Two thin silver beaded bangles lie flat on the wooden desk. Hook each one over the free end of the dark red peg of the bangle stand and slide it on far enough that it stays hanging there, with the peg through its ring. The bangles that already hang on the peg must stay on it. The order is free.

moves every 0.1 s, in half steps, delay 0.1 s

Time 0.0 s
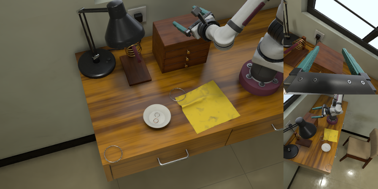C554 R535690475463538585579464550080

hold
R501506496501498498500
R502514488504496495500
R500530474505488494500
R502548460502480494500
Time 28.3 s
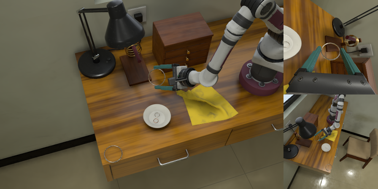C554 R508739442433557546490431572068

R465486502548456472500
R465486505548456472500
R465486508548458472500
R466486511547462474500
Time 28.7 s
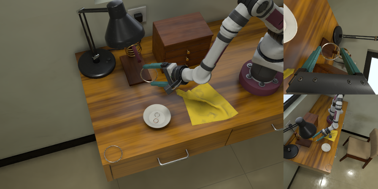C554 R501736443430556545457417537068

R469488516545466477500
R475492521531478484500
R482496522518492491500
R490498515508498496500
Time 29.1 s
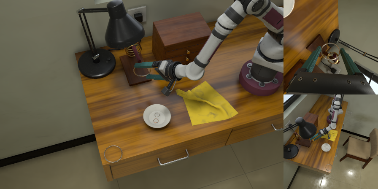C554 R495734446429554545441419504068

hold
hold
hold
R497500510
R493500525
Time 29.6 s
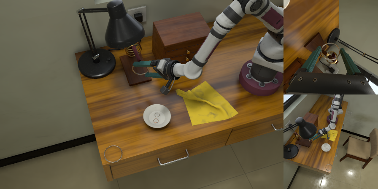C554 R494734448429554546440420502068

R488500540
R486500548
R484498554
R484500554
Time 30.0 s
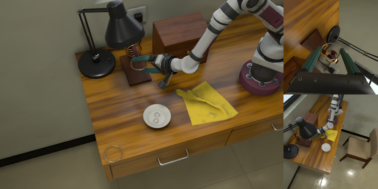C554 R492734455429554546440420502068

R489506545
R491512534
R494512521
R497510513
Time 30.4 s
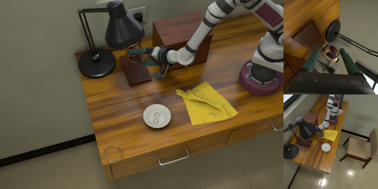C554 R489735464429554546440420502068

R501506506
hold
hold
hold
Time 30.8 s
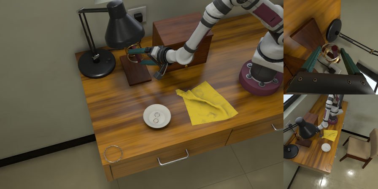C554 R489736466429554546440420502068

R498500499500500500513
hold
R500500500
hold
hold
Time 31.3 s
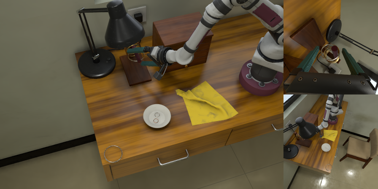C554 R489736466429554546440420502080

hold
R504500493500498500500
R508498481500496497500
R514496457498492499500
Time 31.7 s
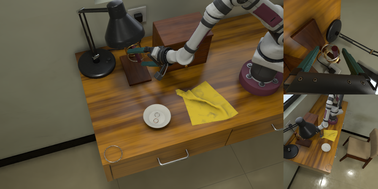C554 R489736465429554546440420502080

R521494430494486501500
R523494403479488506500
R517496385460494511500
R502504378446502515500
